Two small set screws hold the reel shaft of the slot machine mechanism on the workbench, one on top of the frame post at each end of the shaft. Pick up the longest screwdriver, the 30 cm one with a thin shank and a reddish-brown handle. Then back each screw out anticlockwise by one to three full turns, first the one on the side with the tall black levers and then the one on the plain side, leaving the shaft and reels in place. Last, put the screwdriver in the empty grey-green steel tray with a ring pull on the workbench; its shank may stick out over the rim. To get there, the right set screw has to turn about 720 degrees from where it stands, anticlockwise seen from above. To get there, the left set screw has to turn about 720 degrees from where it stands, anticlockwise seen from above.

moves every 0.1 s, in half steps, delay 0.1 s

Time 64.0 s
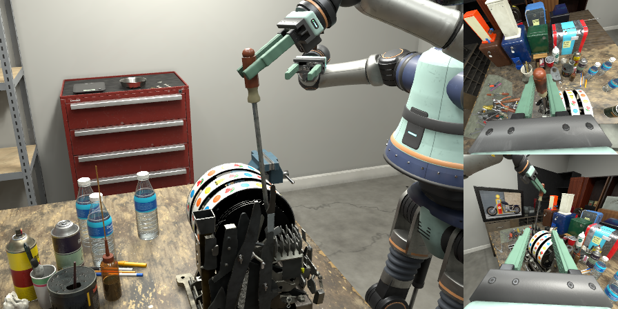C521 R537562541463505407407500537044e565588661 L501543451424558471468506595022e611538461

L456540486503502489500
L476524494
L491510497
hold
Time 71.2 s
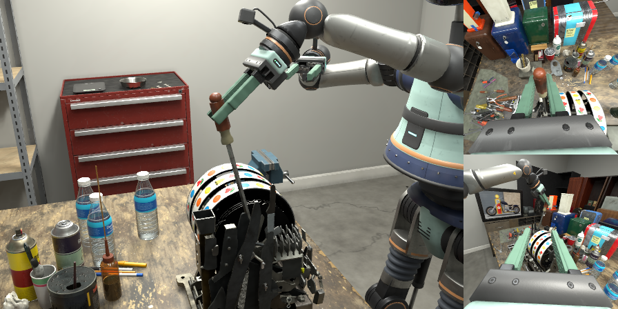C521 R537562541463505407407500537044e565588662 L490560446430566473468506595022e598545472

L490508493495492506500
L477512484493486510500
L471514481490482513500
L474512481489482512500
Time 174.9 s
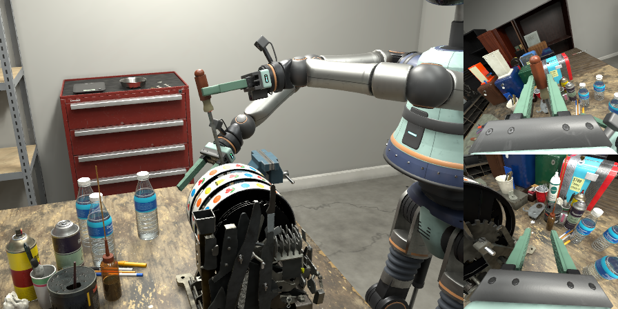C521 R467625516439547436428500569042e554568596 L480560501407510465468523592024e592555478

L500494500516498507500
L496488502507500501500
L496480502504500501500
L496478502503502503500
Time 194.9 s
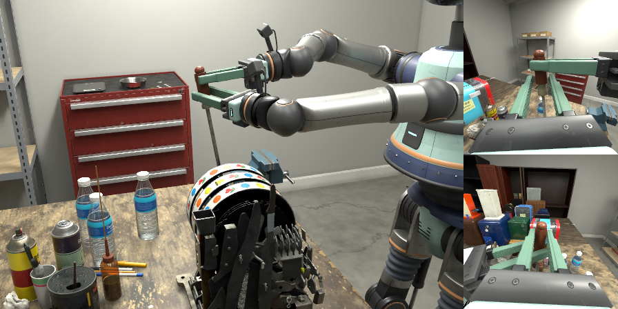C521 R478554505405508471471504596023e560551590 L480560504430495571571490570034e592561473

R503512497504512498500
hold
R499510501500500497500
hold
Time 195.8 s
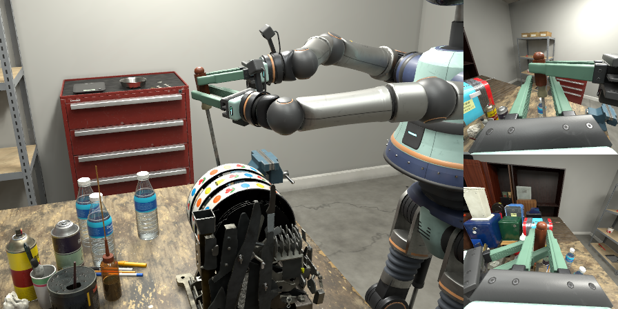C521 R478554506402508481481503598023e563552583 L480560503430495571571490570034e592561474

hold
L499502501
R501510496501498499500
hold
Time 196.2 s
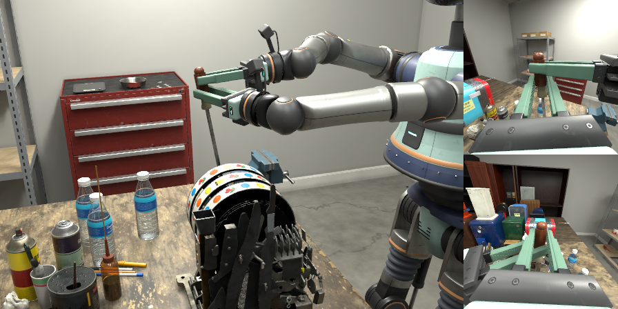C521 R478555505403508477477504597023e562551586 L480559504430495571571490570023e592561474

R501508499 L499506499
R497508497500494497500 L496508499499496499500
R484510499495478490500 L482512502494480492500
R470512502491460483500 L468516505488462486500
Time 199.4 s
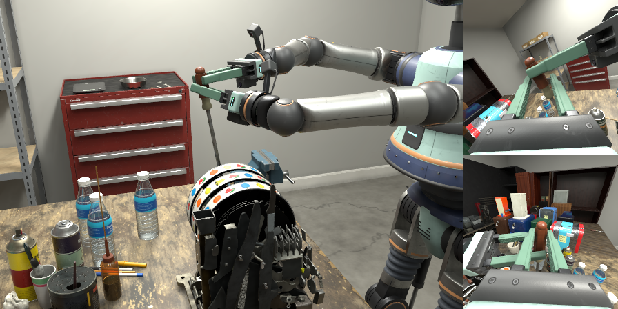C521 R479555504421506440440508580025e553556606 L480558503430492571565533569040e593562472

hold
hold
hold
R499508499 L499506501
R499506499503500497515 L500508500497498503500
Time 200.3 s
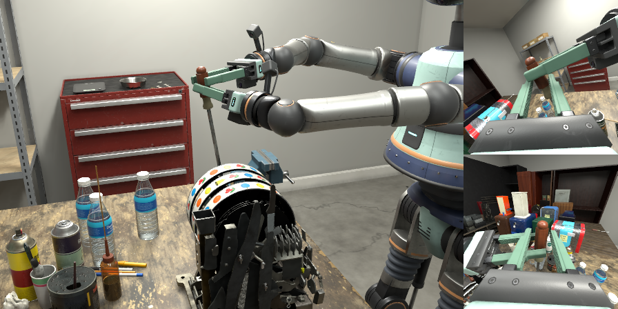C521 R479555504421507439439508579040e553556606 L481558504430491571565532569032e593562472

hold
R494498500486522489500e506500473
R493498502471544478500
R496502499464554474500e526496417 L498510493
R494506503463556478500e541480407
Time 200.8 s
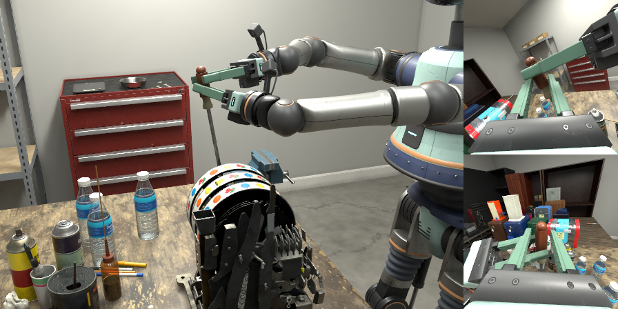C521 R478555504413507451453521586040e554556600 L481558504430491571565533569032e593562472

R496502504470546488500e544478415
R499500504481532493500
R497500503491516497500
hold
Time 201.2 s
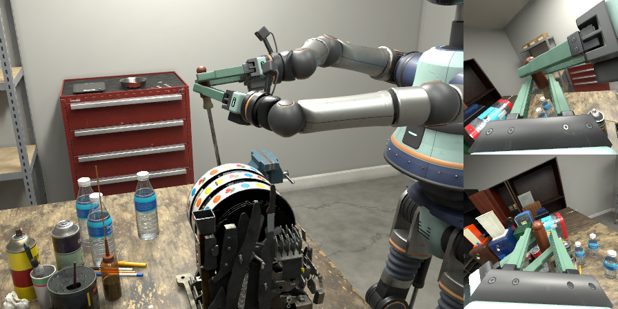C521 R478555505403509480485544589040e562554584 L481558504430490571565532569032e593562471

hold
hold
R500502497e504490498
R500504497500500500460e506488497
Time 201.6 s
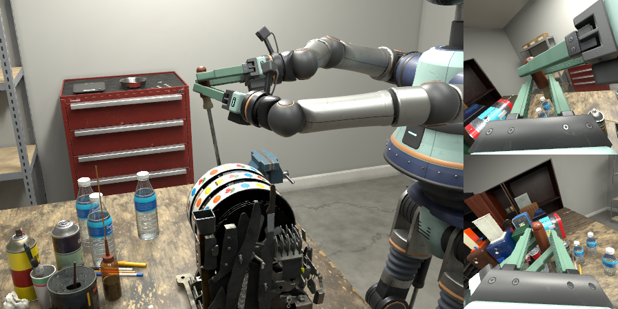C521 R478555505402509482488545588040e563554582 L481558504430491570565532569032e593562471

hold
hold
hold
R500502497499500499500
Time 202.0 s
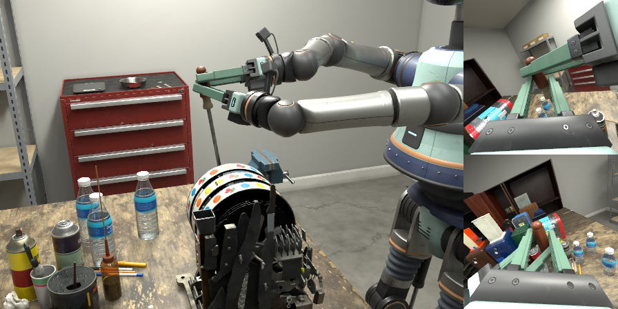C521 R478555505402509482488544589032e564552582 L481558504430490570565532569032e593562471

R500504497 L497508497
R497506497494496497500 L494508497493496502500
R482510499488478489500 L479510499489478495500
R469514501484460482500 L463514501483458489500
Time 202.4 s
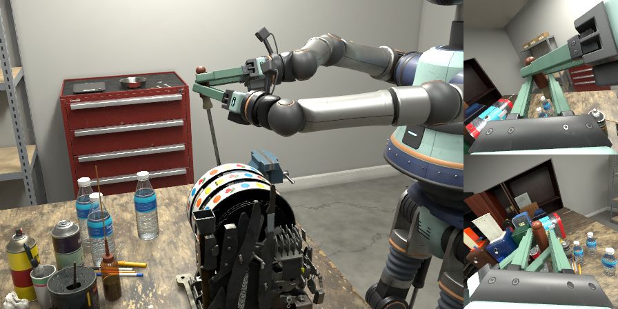C521 R477555505403510479486545588031e563552582 L480558504428492569563532571032e593562471

R465516500480446481500 L459514500478446488500e521442489
R467518494478438479500 L459514491476438488500e513452504
R477512492481448485500 L470514488479448491500
R491506492486474492500 L487510488486470498500
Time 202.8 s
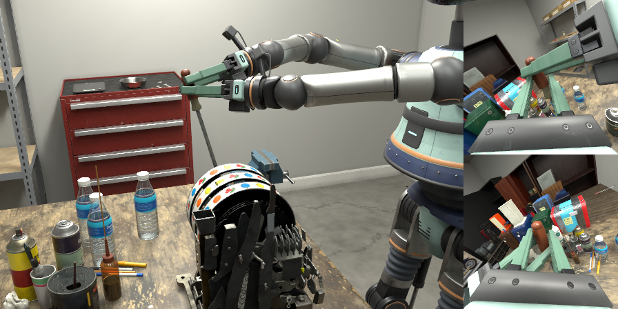C521 R469558507420517443460557572031e555553600 L472560506407508537537535586032e597551470

hold
R503502491496498496500 L500506486
hold
hold
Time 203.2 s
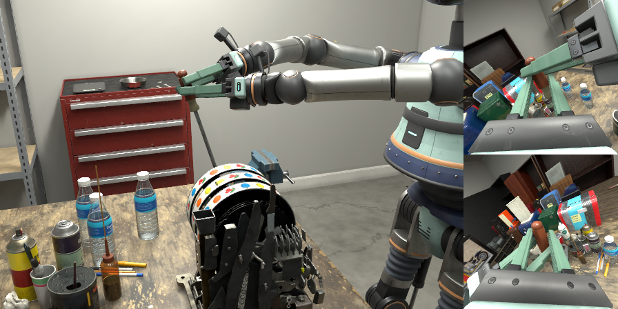C521 R469558506424516437456559568031e554555602 L471561505405509530531536588032e597551470

R501502496
L500506489494498500500
hold
hold
R510502490506514500500 L509506484503512503500
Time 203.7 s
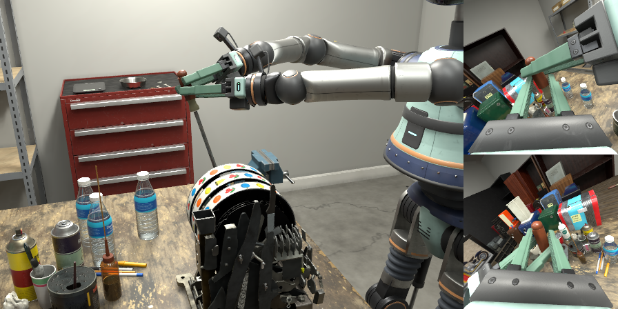C521 R469558506424516437456559568031e554555602 L471561505405509530531536588032e597551470

R516500483513526504510 L515506478511526505500e508502488
R514500483510520504506 L514506480509520503500e504498496
R505502494 L504510490500506500500e501494501
L497510497e500498500
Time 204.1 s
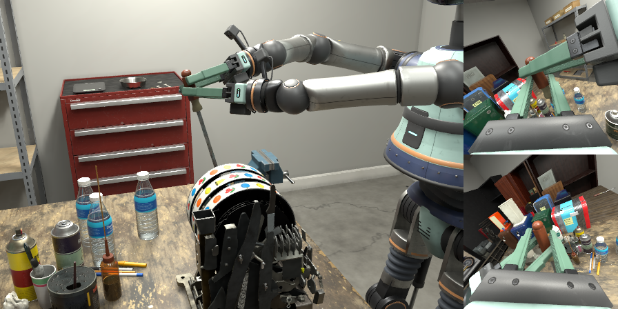C521 R472557503416517448463552577040e557553596 L474560502410503543541530586032e598552468

R496504504503500500500
R499500499523496513500
R497494500543492527500
R494492503546490530500
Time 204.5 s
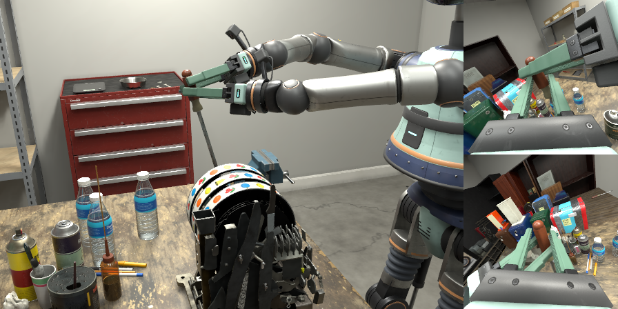C521 R471557503416517449461546580037e557553596 L474560503410503543541530586031e598552468

R497496503539492523495
R500500500524496515500
R500500497514498508500
hold
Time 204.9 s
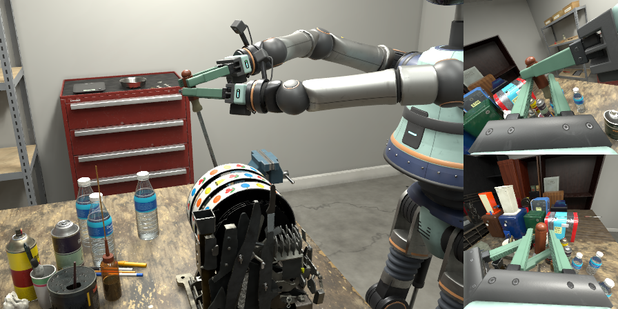C521 R471556504416517449451515586032e558550595 L473560503409503542541530586031e598552469

hold
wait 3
R499502501
R499502501500500500468
hold
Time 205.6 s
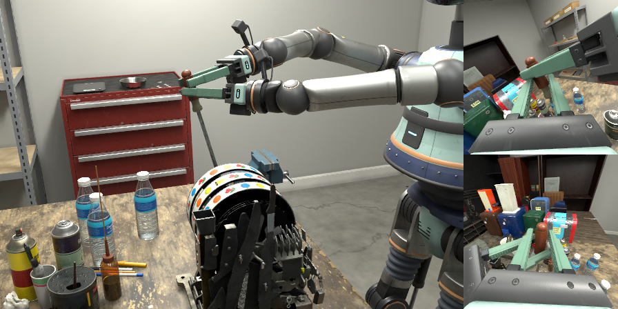C521 R471556504416518449451512586032e558550595 L473560503409503542541530586031e598552469

hold
hold
hold
hold
R500504500
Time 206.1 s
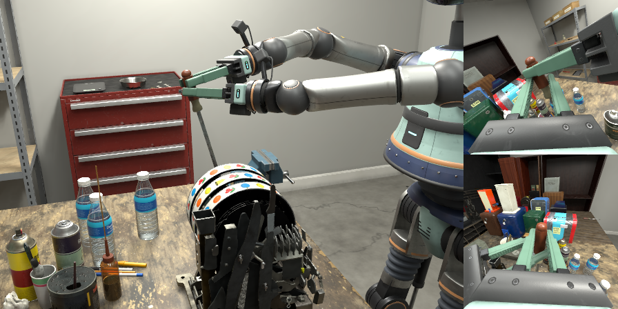C521 R471556504416518449451512586022e558550595 L473560503410503542541530586031e598552469

R500508500 L498506493494500500510
L498506493494500500506
hold
R501508499500498500500
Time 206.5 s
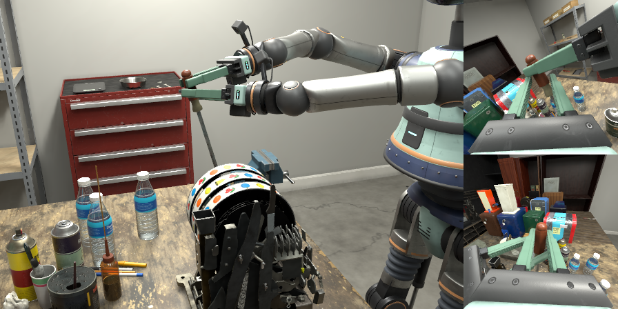C521 R471556504415517449451512586022e558550596 L473561502410504543542532585038e598552469

R501508499 L499500499503498497500
L497504497519500482500
L497504497537504466497
L499504499545504458500e490470537
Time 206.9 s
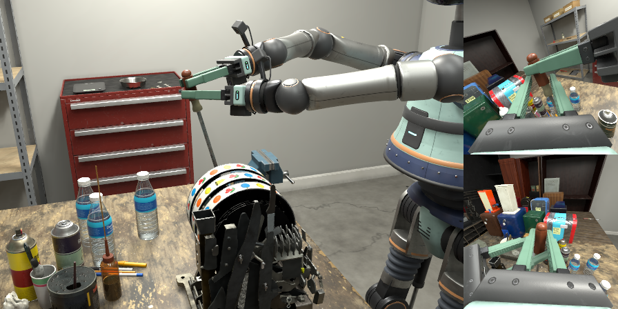C521 R471556504416517449450512586022e558550596 L473561502411507544545520587035e598550470

L499504499543502461500
L499506499526500475500
hold
hold
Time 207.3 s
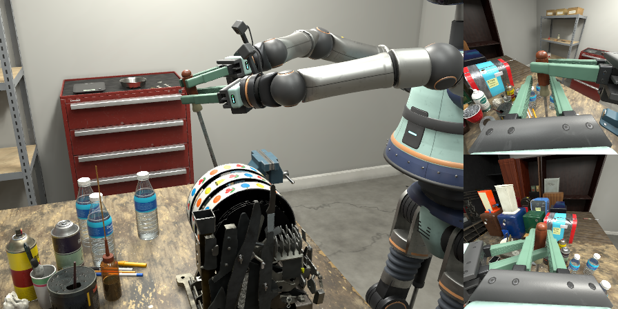C521 R471556504416517449451512586022e558550596 L473561502414515549547488587035e595545477

hold
hold
L500502500501500499500
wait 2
L500500503500500500497
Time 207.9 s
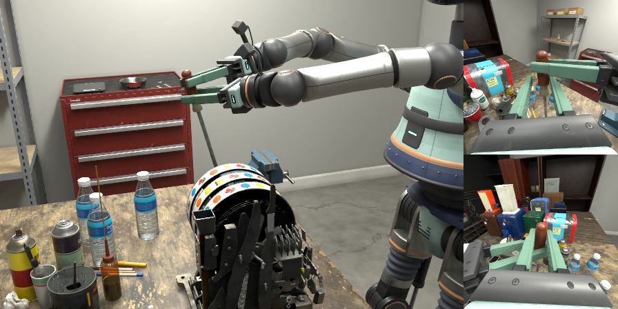C521 R471556504416517449451512586022e558550596 L473561502414516549547487587035e595545477

L500500506500500500465
L499500504
hold
hold
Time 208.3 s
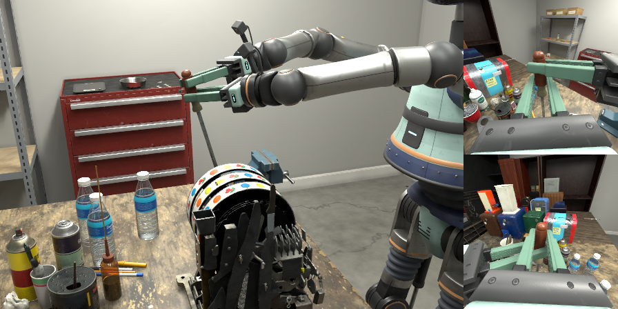C521 R471556504416517449451512586022e558550596 L474561504414516549548487587022e596545477

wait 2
L498504496
R503506497500496500500 L498504496499496501500
R507504496496478502500 L500504494494478503500
R514502494492458503500 L504504493490460505500
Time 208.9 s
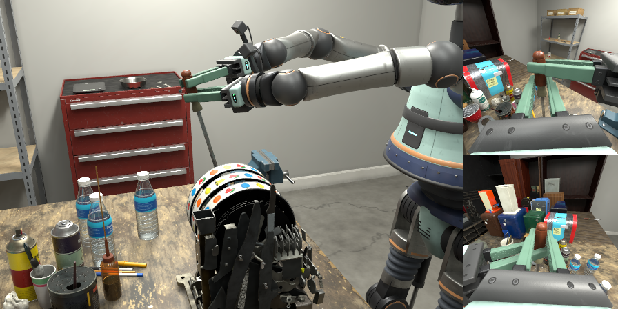C521 R471556504417516447449513585022e558550596 L474561503413515547545488588022e596544476

R516502501486450503500 L506504500485454505500e520522453
R514502505484450502500 L506504503482454502500
R510502510483452503500e506472517 L504502504482454502500
R513500515482452505500e502490504 L507502507482454505500
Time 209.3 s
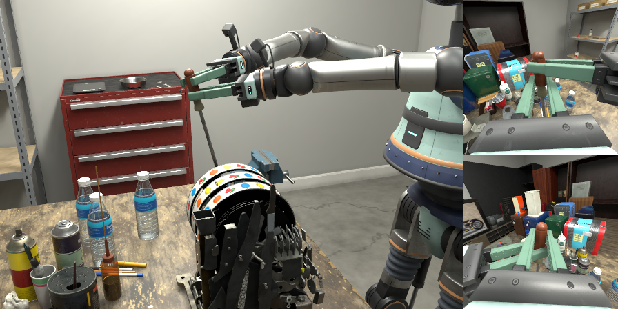C521 R473556505439507421423519561022e555551607 L475562504402516513513499599022e599547469

R515500519482452508500 L509502508482452508500e475492550
R516500518486458506500 L511502505485460508500
R514500511493470507500 L514500500492472509500
R511502503499488504500
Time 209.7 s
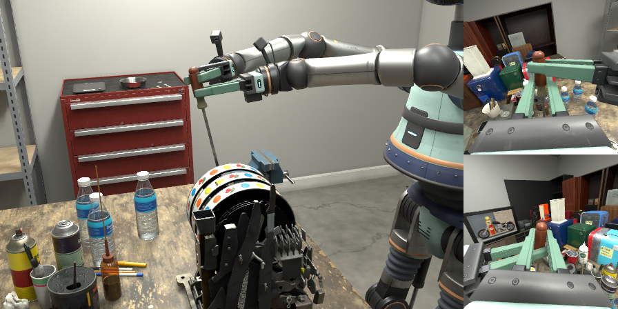C521 R476555508467494406407520531022e554553606 L477561507403511480482512598022e594546478

R504502501501502501500 L505502491501502501500
R499504501503506500500 L501502493503506500500
hold
R497504503 L500504494
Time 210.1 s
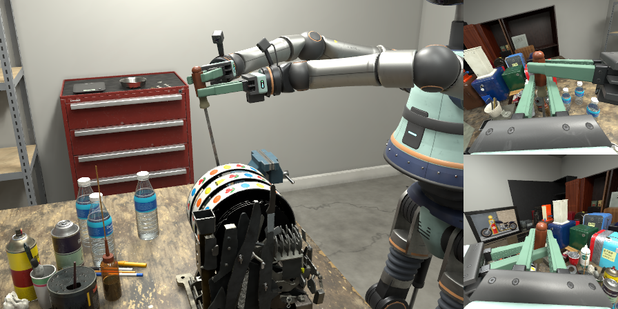C521 R477555508467494406407518531022e554553607 L478561506402509480481511598022e594547478

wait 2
R497506503 L498504496501500499500
R497508503 L497504497501500499518
L496504499
R499508501 L494502500501502499500
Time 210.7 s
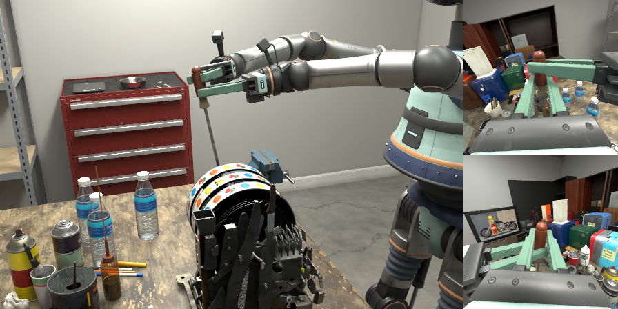C521 R477555508467494406407519531022e554553607 L478561506402509480481511598028e594547478

R503508494504500501500 L499498501507520498500
R505506489506500503500 L503496497513542498500
R508506483509500503500 L505496491516558498500
R508506480509500503500 L507498493516564498500
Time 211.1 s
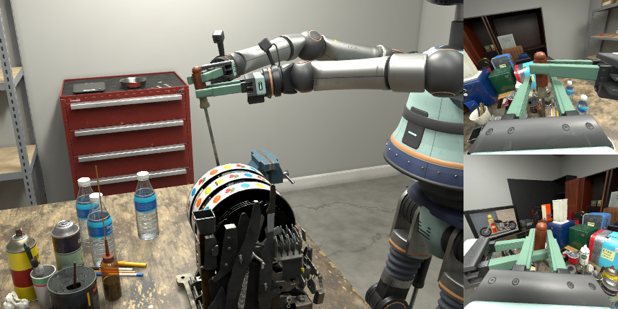C521 R478555507467495406407517532022e554553607 L478561506401511501501505600040e597548472

R505508483507500501500 L508498497516564498500
R504508487506498503500 L507498496517562500500
R504508487506496503500 L507496496516558501500
R505508489504496501500 L504498498511550503500
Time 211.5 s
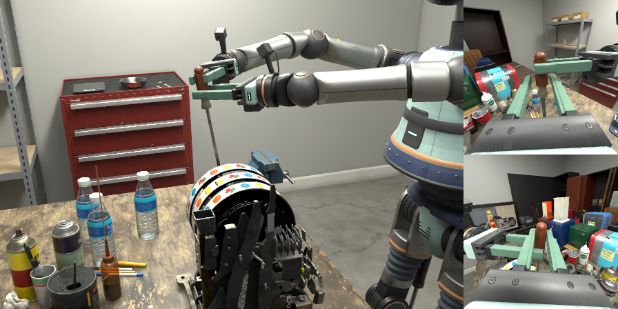C521 R479555504468499405406514531022e555551604 L479560504411508546545494589040e602550464

R504508490504496501500 L504500501510542501500
R504508493501494501500 L506502503506532500500
L503502500503518500500
L500500500
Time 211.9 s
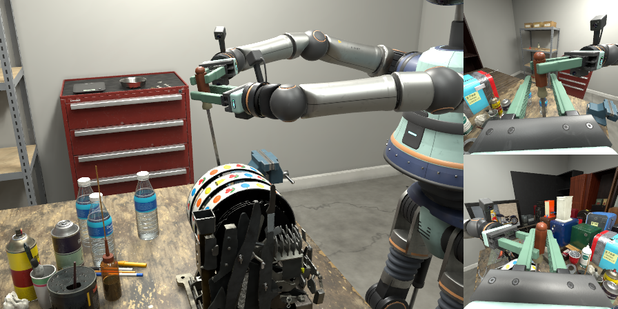C521 R480554503471500404405513529022e556552601 L480560504428505569568490572040e595556471

hold
hold
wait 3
R500510497503500500500 L500498500
hold
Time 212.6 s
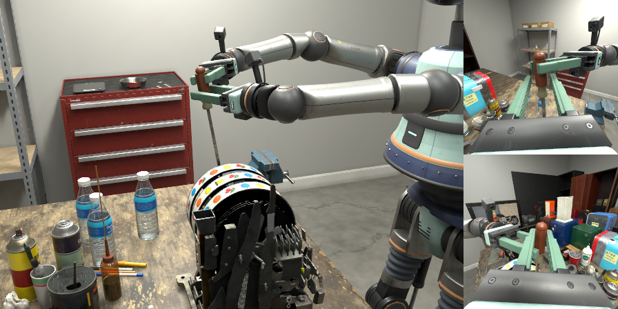C521 R480554503471500404405513528022e556552601 L480560504428504570569490572040e593557473

hold
hold
L499502499500500500460
L497502500
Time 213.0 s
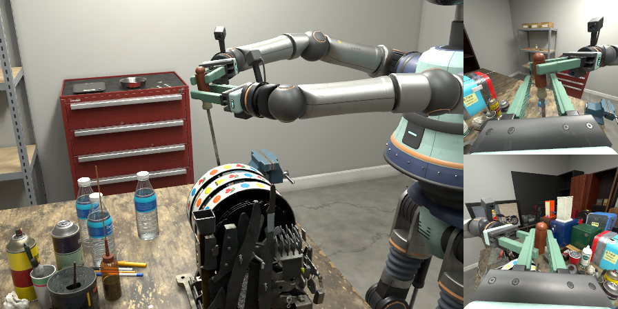C521 R480554503471500404405513529022e556552601 L480559504428504570569490572040e594557473

R500508497
hold
hold
hold
R500508497501500501514 L500502500
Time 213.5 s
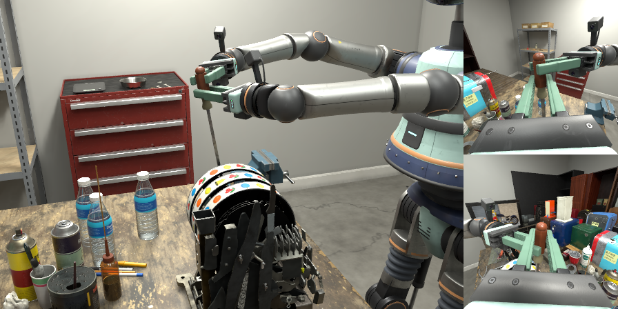C521 R480554503471500404405513529022e556552601 L480560504428504570569490571022e593557473

R500506497 L500506500
R499502499501506499500 L499508499499494499500
R497494500503518500500 L499508499497480500500
R497494500504530501500 L501508499494468500500
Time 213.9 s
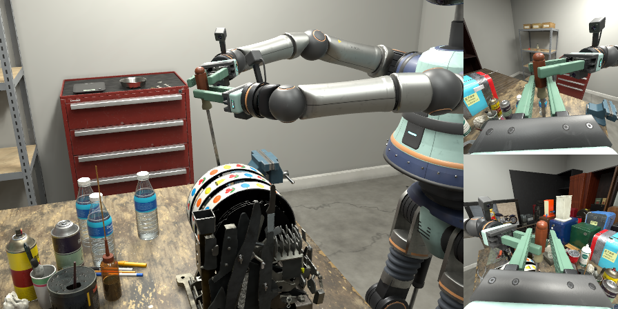C521 R480555502468501405406513532036e556551601 L480560504426504567567490574022e594556472

R497496500504534501500 L503508497493464499500e540466461
R499502499506532500500 L500508497494466497500e528480474
R499506499506528500500 L497508497497468497500e516498480
R497502500506528500500e479570511 L499508499497470497500
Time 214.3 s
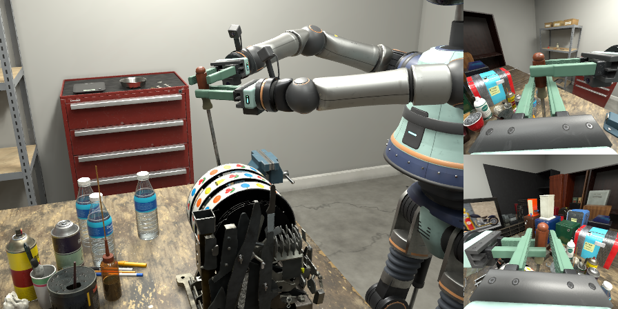C521 R480555502447504415416511553036e555549609 L480560503411505546545494589022e602550464

R495498506503528500500 L500508503496472499500
R495494506501526501500 L501506499496474499500
R494498503500518500500 L501504496499482499500
L500504497501494499500
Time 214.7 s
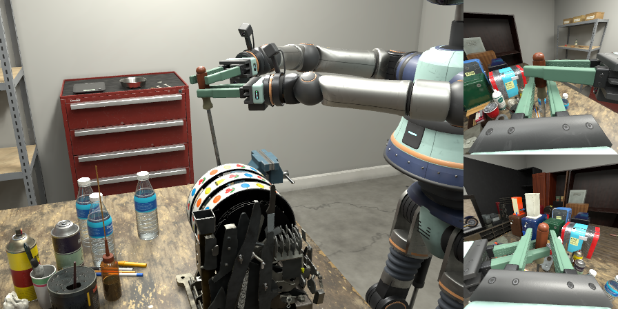C521 R479555503432506427428509569036e552562610 L480560503404507527527497596022e603559460

hold
R500500500 L500504500
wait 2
R500500500500500500464 L503506497
R501502499 L504508496499500499514
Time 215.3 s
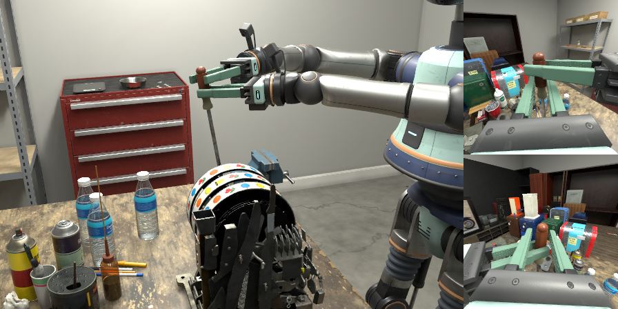C521 R479555503431506428429510570036e552563609 L480560503404507526526496596022e602561459

R501504499499500499500 L501508496
R500508497499498499500 L499504499500502497500
R501508499499490499500 L499498504501510499500
R503510497497480500500 L499502507501520499500
